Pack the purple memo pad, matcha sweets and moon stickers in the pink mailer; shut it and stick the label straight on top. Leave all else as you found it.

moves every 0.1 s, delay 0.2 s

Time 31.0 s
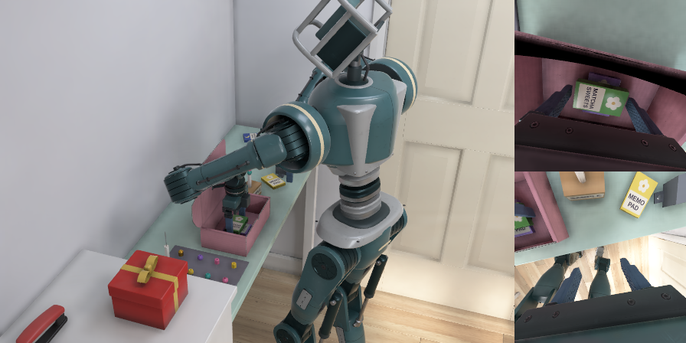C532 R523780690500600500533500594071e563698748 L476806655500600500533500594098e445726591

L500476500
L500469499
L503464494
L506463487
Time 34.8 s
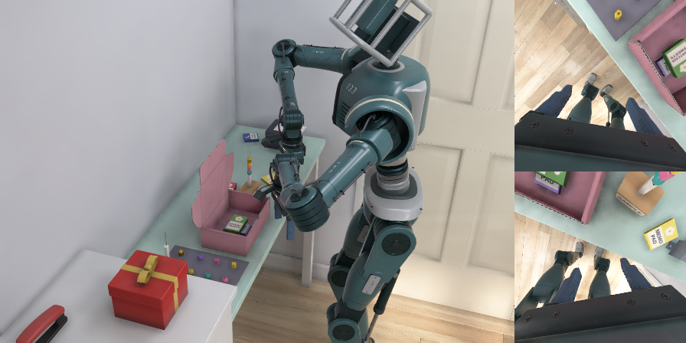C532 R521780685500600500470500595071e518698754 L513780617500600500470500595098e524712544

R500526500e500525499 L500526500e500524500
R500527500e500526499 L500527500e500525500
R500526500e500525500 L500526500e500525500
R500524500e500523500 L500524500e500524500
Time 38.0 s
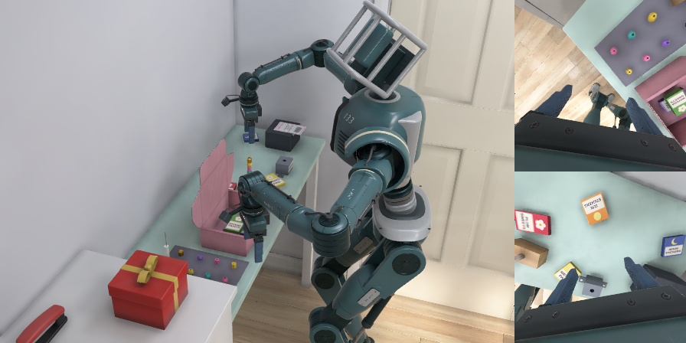C532 R484779759500600499481501598084e553708785 L491780592500600500470500595098e537721532

R494503556e501502501
R501508556500502500500e502503501
R507511556500502500500e504506502
R511514554501502500500e503508502
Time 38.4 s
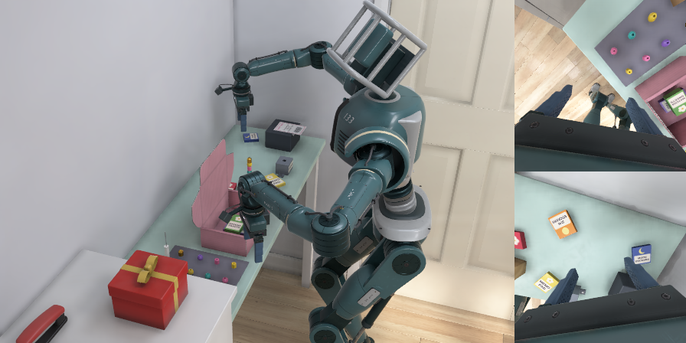C532 R478779781500600500485500599084e552710785 L491780592500600500470500595098e537721532

R513518552501502500500
R513521546
R509520530 L500500500
R504517514501501501500
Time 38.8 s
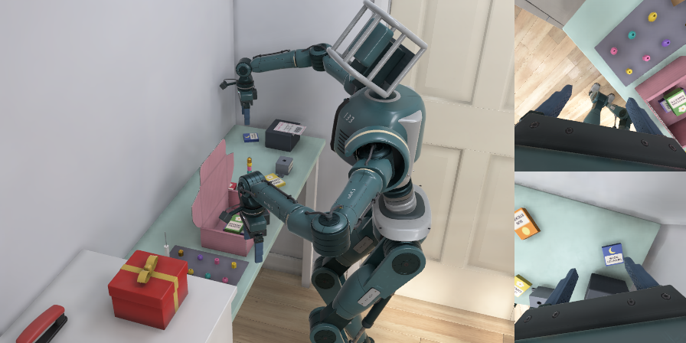C532 R482785804500600500487501599084e552713785 L491780592500600500470500595098e536721532

R500511503
R500505501
hold
hold
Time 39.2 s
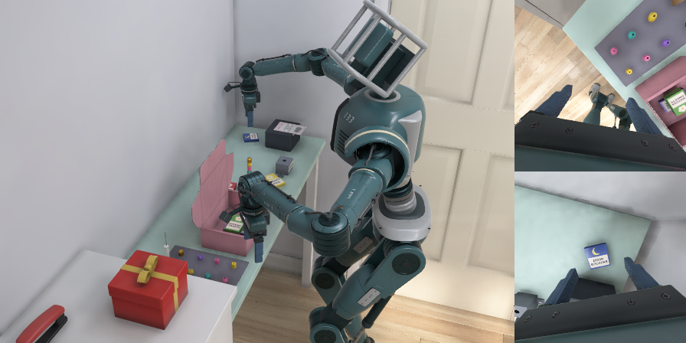C532 R484792812500600500488500599084e551717785 L491780592500600500470500595098e537721532

hold
R501506499500500500495
R502514498
R503524497
R502531496
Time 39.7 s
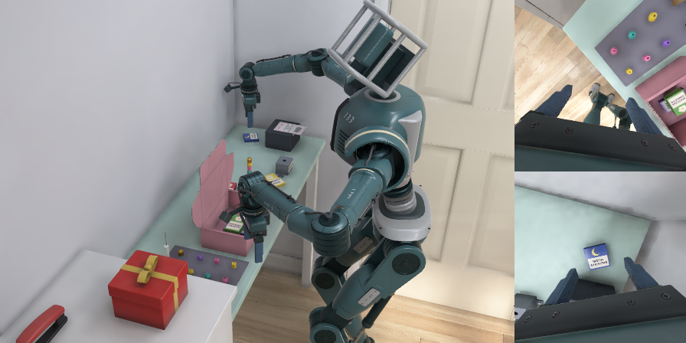C532 R484793812500600500488500599080e551717785 L491780592500600500470500595098e537721532

R502532497
R501528498
R501520500
R500514500e494503496
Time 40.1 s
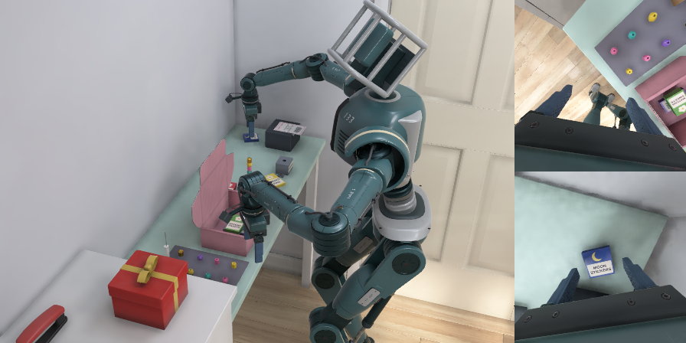C532 R485804811500600500488500599079e550722784 L491780592500600500470500595098e537721532

Re495500498
R500502500500500500500
R500500500
R500500500500500500466
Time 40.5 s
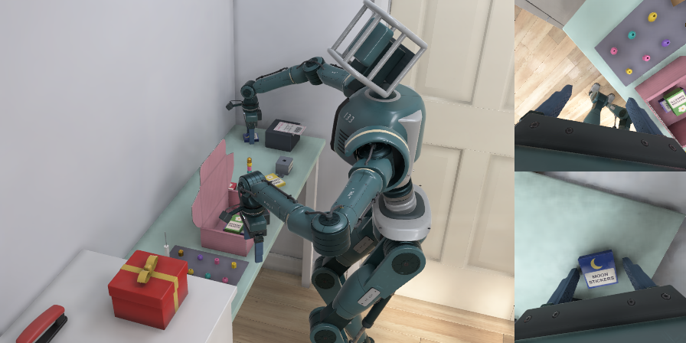C532 R485811811500600500488500599079e548724782 L491780592500600500470500595098e537721532

hold
hold
hold
hold
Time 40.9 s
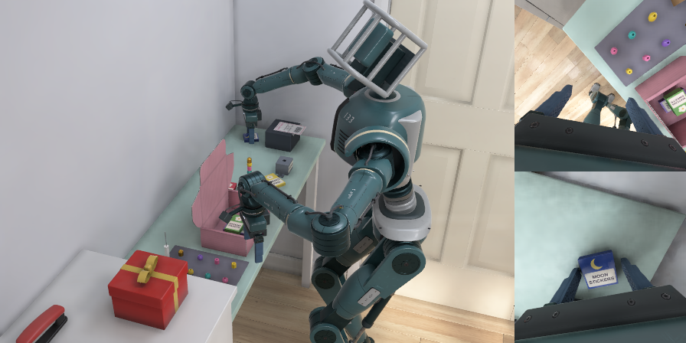C532 R485811811500600500488500599068e548725782 L491780592500600500470500595098e537721532

hold
hold
hold
R500492500
R500483500
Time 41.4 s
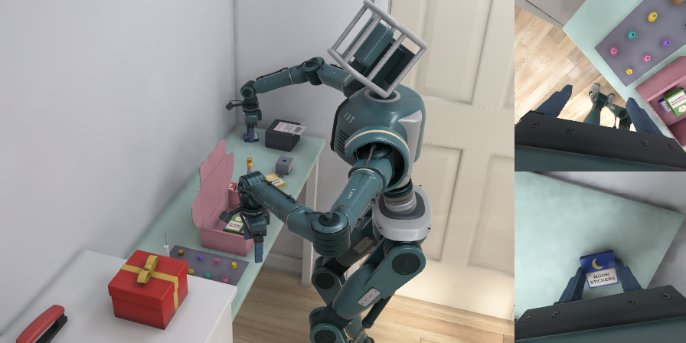C532 R485811811500600500488500599053e548725782 L491780592500600500470500595098e537721532

R500471499
R499464495
R496460483500501500500
R493461470500502499500
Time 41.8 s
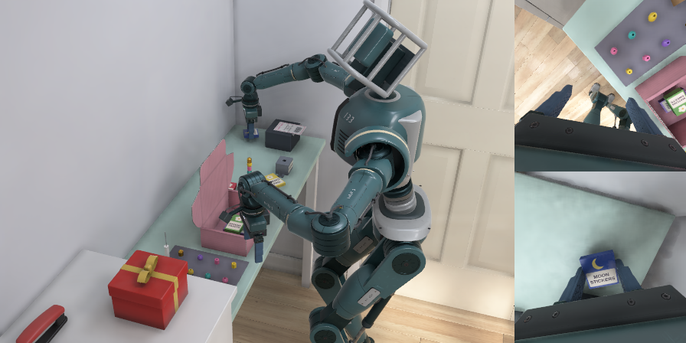C532 R485804811500600500488500599053e550721784 L491780592500600500470500595098e537721532

R491463461500503499500
R491467457499504500500e504484501
R492471455499505500500e499484499
R492473452500505500500
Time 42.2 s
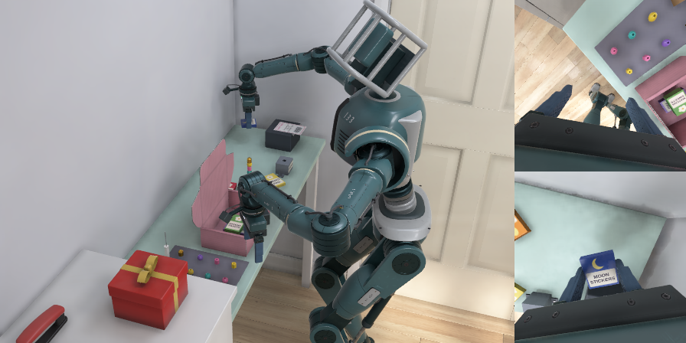C532 R483788800500600501491499600053e554714786 L491780592500600500470500595098e537721532

R492474451500505499500
R492475451500505500500
R494477451499505500500
R495476450499505500500
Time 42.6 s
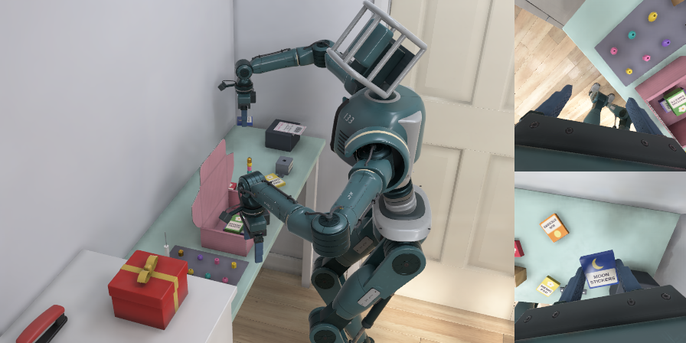C532 R480776780500600501498499600053e554708786 L491780592500600500470500595098e536721532

R498477450499506499500e486486491
R499477449500506500500
R502477449500506500500
R504478449500505500500
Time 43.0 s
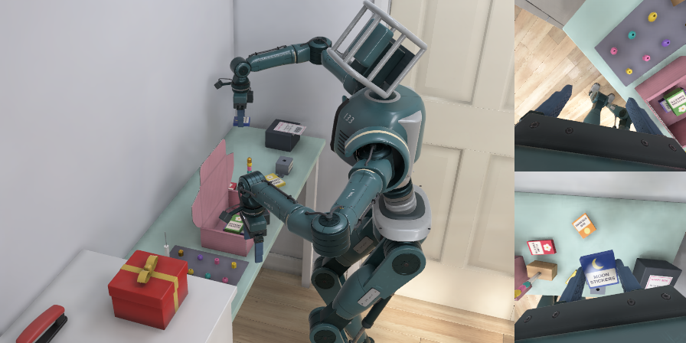C532 R478766759500600500506500600053e549704783 L491780592500600500470500595098e537721532

R505479450500505500500
R507480449499506500500e483486485
R508483448499506500500e483483483
R508486447500506500500
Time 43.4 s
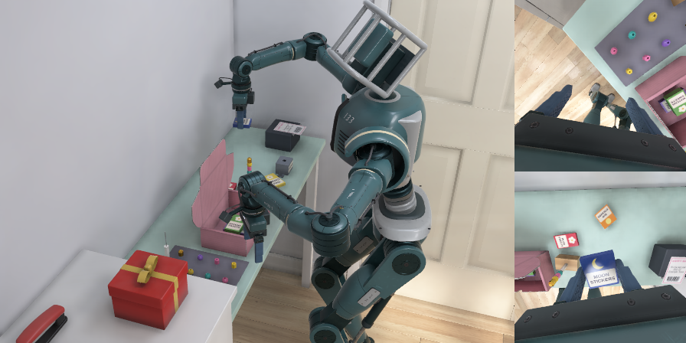C532 R479757738500600501514499599053e543699778 L491780592500600500470500595098e536721532

R507490446500505499500
R505493446499505500500
R502497445499505500500
R500500445500505500500e474490465
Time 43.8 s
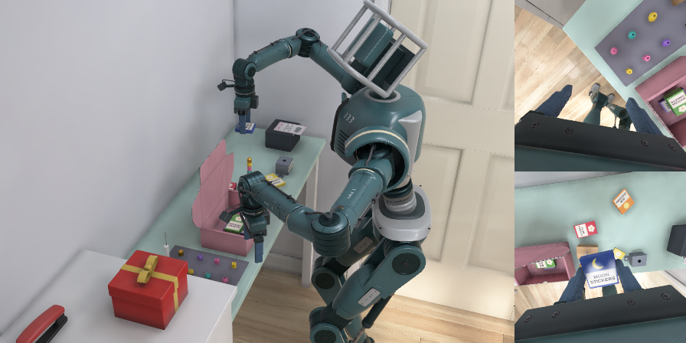C532 R483751716500600501522499597053e534693770 L491780592500600500470500595098e536721532

R497503445500504500500e474492461
R495506445499504500500e475496459
R493511446499503500500e476502458
R493516448500502500500e478505457
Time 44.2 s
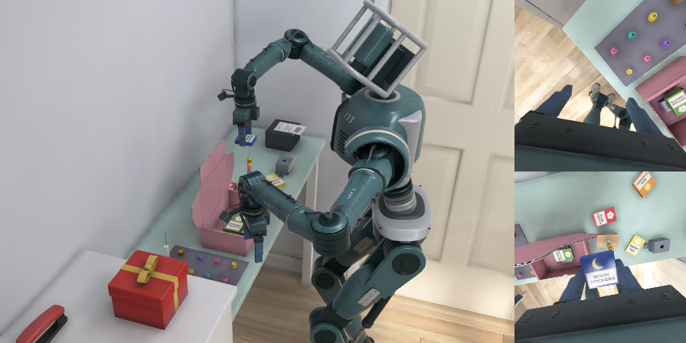C532 R483750693500600501529499596053e524689755 L491780592500600500470500595098e536721532

R492522451e480510457
R492528454
R492536459499500501500
R493542466
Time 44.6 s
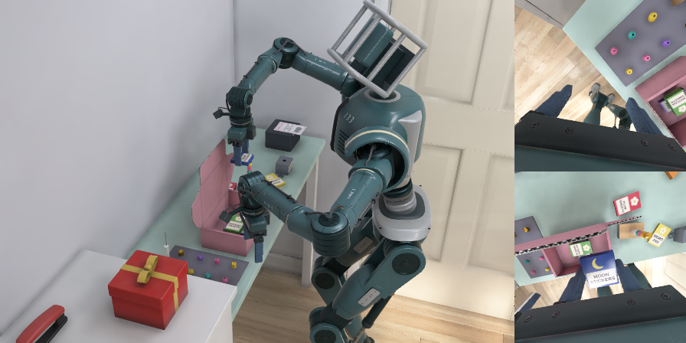C532 R480756671501600501533499595053e514691736 L491780592500600500470500595098e536721532

R494546476
R496546485e494524482
R498537494
R499523498
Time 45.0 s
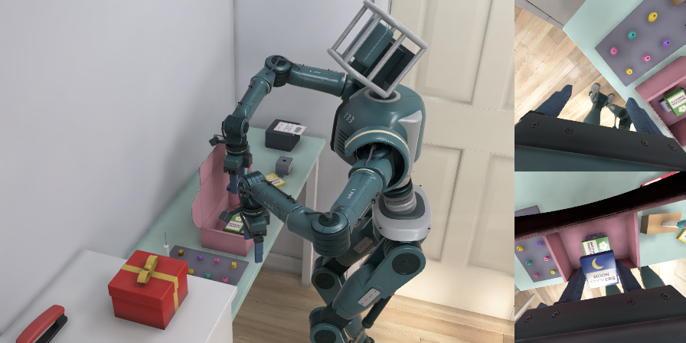C532 R478773656500600500533500595053e509701722 L491780592500600500470500595098e536721532

R500512500
hold
R500501501
hold
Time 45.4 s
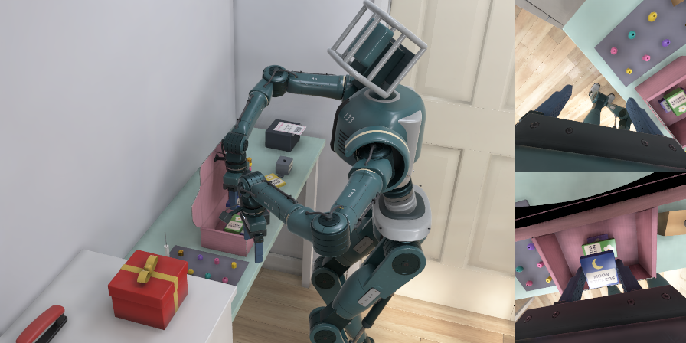C532 R477784654500600500533500595053e508707719 L491780592500600500470500595098e537721532

hold
hold
R498505500
R496512501
R496524501
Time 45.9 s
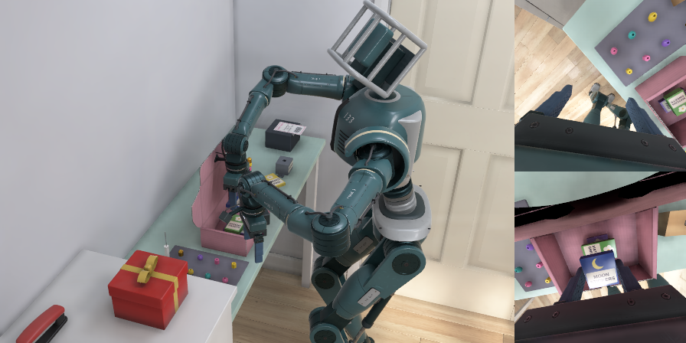C532 R477785654500600500533500595053e508707719 L491780592500600500470500595098e537721532

R497531501
R498531500
R499526500e500512495
R500519500
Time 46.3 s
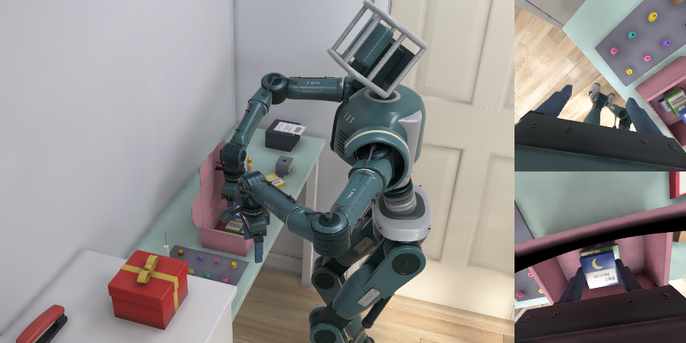C532 R476795655500600500532500595053e507713718 L491780592500600500470500595098e537721532

R500512500500501500518
R500506500
R500502500
hold
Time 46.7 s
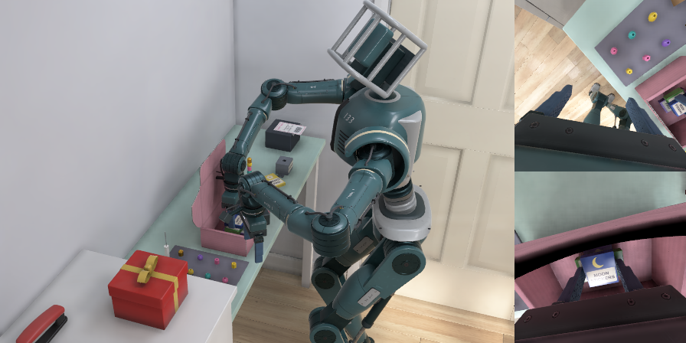C532 R475802655500600500533500594061e507718716 L491780592500600500470500595098e537721532

hold
hold
R500493500 L497497504501504499460
R501484500500499500463 L492492508502509499460
R502475502499498500500 L486486513505518499460
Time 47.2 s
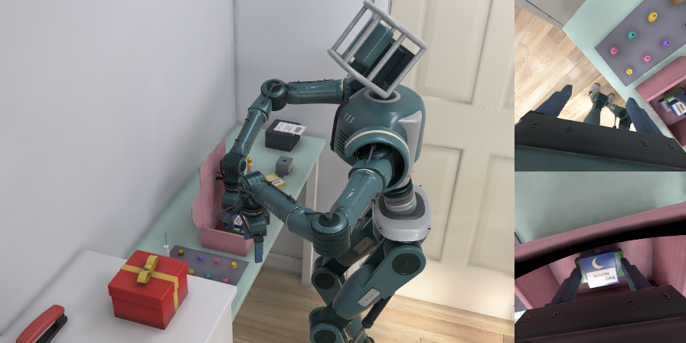C532 R475802655500600500533500594071e507718716 L491780592500600500471500596098e537721532

R506471506499495501500 L481482517509526499460
R515469515497487502500 L478480518511531499460e485495509
R525471523495480503500 L477480517512532500467
R530472529493474504500e513477552 L477481515513533501500
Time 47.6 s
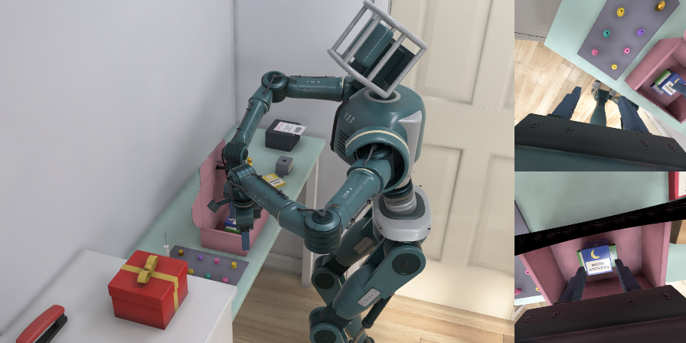C532 R477792656499600499528502596048e507712720 L484774598503600509499491600063e532721535

R531472530492470504500e518481554 L477483512513534503500
R530472530493469506500e523484554 L477485509514533504500
R528473530493469507500e527488552 L477486508514532505500
R525472529493468508500e531490550 L476486507515532507500
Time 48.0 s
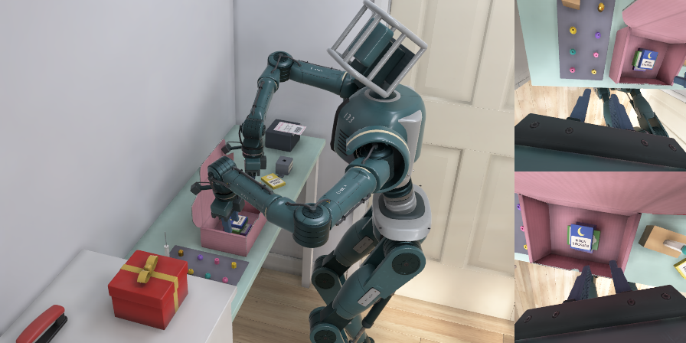C532 R489780668495599487489512599034e512703740 L475766604509596525545474585034e526720539

R521470528494468509500 L475487506515532508500
R512467527495470510500 L474490505515531509500
R501467526495472510500 L473492504516530511500
R489469525496473510500 L472494505516529512500
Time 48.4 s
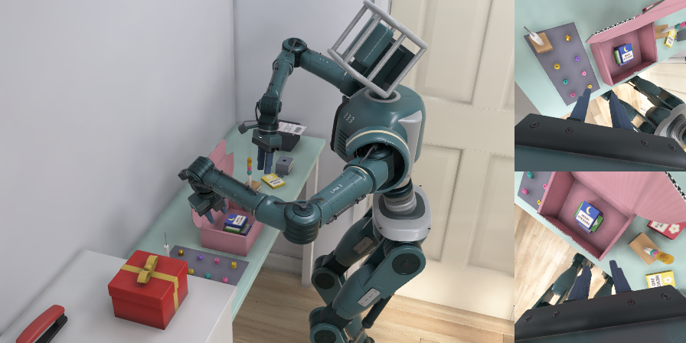C532 R499767680490596475446516582034e525699761 L464760606514591540580466549034e520721544

R479471524496474510500 L470496506517529513500
R472474523497476510500 L470501509517527513500
R468476524497478510500 L471505511517526514500
R464480525498482509500e505502504 L475512515516524515500
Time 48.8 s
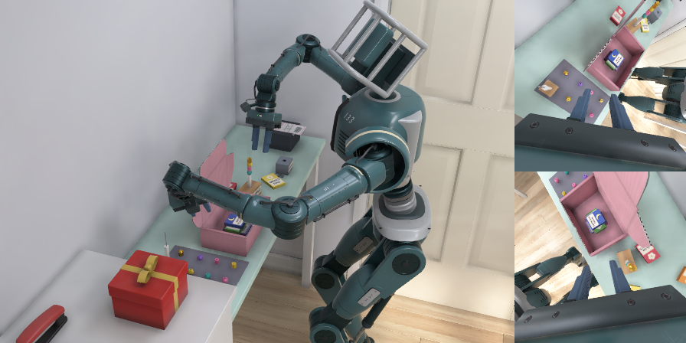C532 R494754690488593465417510555034e537699774 L452758608519582554597475504034e513724552

R461487526500486507500e498501499 L481517518515521514500
R462504517501492504500e489505493 L490518518510513509500
R468520506e485508490 L498515514505505505500
R480524498 L501509508501501502500
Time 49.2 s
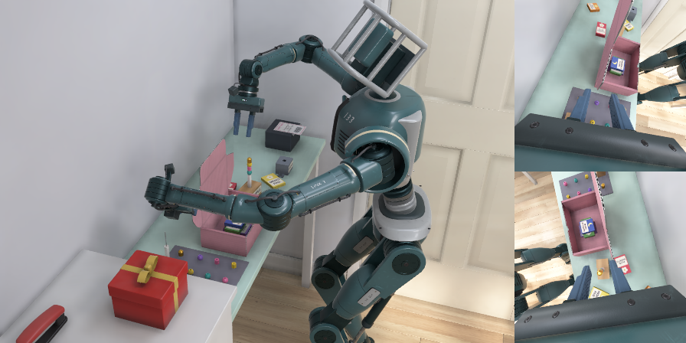C532 R478747701486591460406501534034e539701776 L443763615523573565595497469034e505727565

R491518495
R498510496
R499504499
R500501499
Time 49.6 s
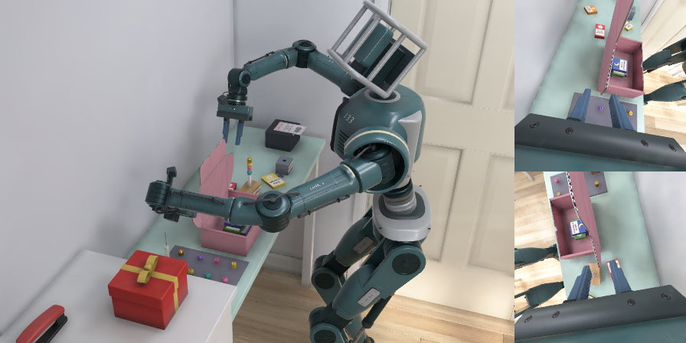C532 R471756700486591460406500533034e534704773 L443766618523572565594500467034e504730567

hold
hold
hold
R500505496 L503504503
R500511491 L506508506
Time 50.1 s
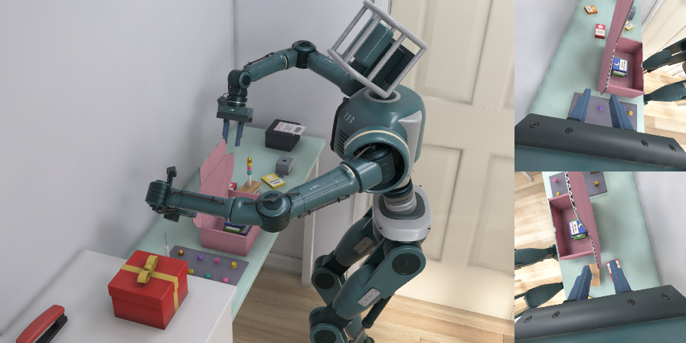C532 R471756700486591460406500533034e534705772 L443766618523572565594500467034e504730567

R499520486 L508515511
R498524485 L508518514e504508497
R497523488 L507517514
R498517492 L505512511
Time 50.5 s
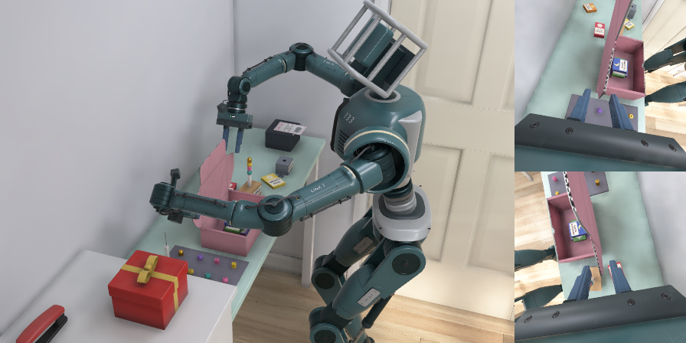C532 R471762695486591460406500533034e532706771 L446771621523572565594500467034e505732566

R498509496 L502506506
hold
R500500500 L500500500
R500500500500500500496 L500500500500500500496
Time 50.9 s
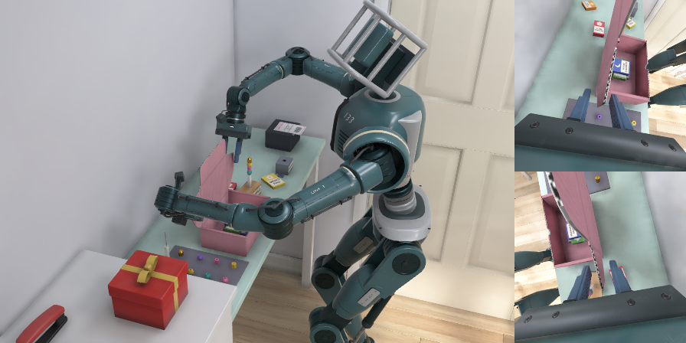C532 R470768693486591460406500533034e529709768 L447775625523572565594500467034e506735566

hold
L500500500500500500496
R500500500500500500496
L500500500500500500496
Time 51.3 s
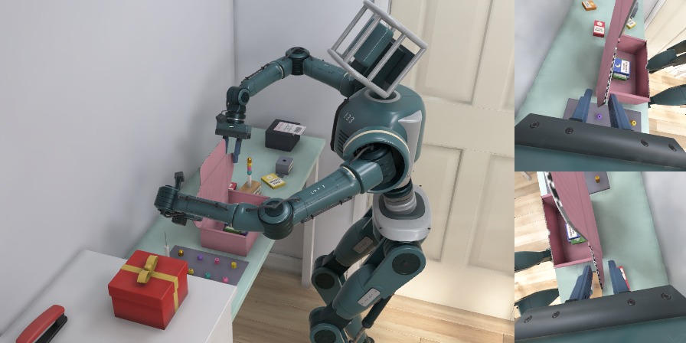C532 R470768692486591460406500533030e529709768 L447775625523572565595500467027e506735566

R500500500500500500496
L500500500500500500496
R500500500500500500496
L500500500500500500496
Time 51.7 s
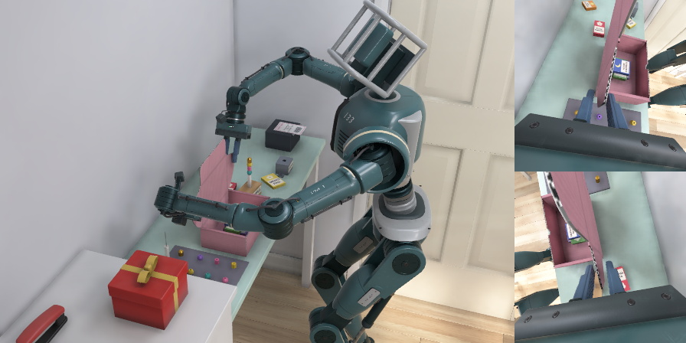C532 R470768692486591460406500533022e529709768 L447775625523572565594500467019e506735566

R500500500500500500496
L500500500500500500496
R500500500500500500496
L500500500500500500497
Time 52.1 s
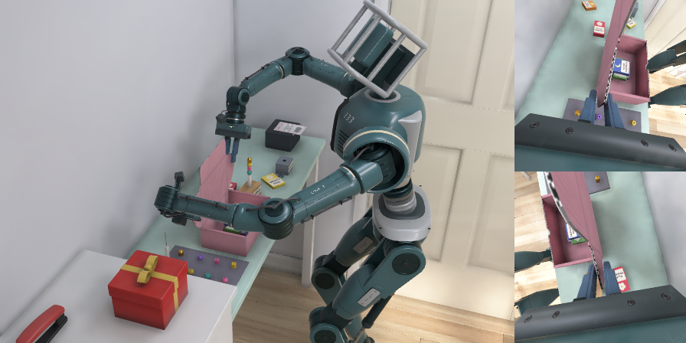C532 R470768692486591460406500533014e529709768 L447775625523572565595500467011e506735566

R500500500500500500497
L500500500500500500497
R500500500500500500497
hold
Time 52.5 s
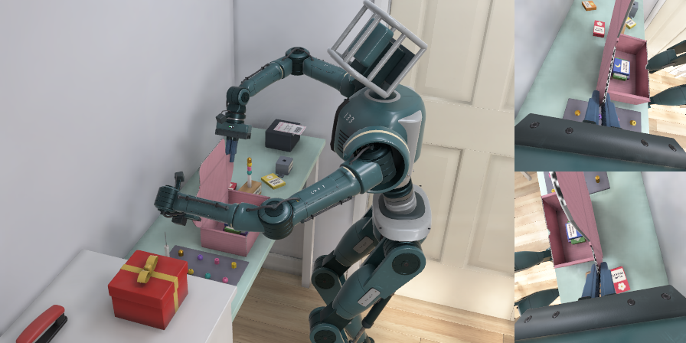C532 R470768692486591460406500533004e529709768 L447775625523572565595500467003e506735566

hold
hold
L501500500500500500506
R500500500500500500506
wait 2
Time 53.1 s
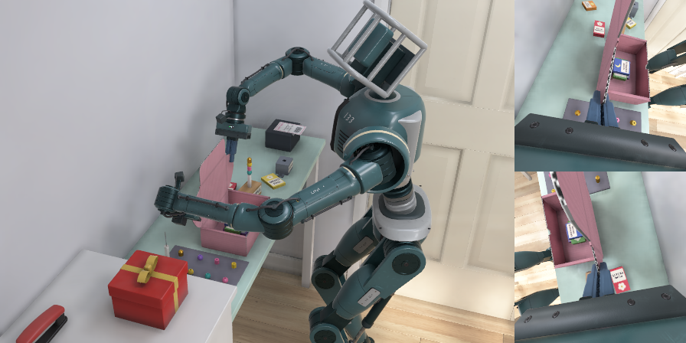C532 R470768692486591460406500533002e529709768 L447775625523572566595500467002e506735566

hold
hold
R501500500500505500500 L502500500500495500500
R503500499500511500500 L504500499500489500500
R505500497500518501500e505490504 L507501498500482500500
